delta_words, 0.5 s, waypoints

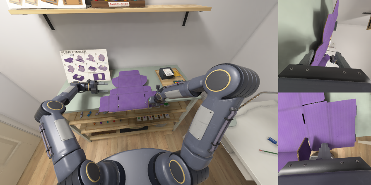R 115 619 442, -14 94 32, 99 10 13, 0. L -278 556 569, 95 25 21, 24 -97 5, 72. Base. Camera 1470, 0 74 68, 100 0 0

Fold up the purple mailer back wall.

R down 1 away 1 tipaway 0 open 1 L right 92 down 21 away 17 tipaway 1 tipright 3 B500500500
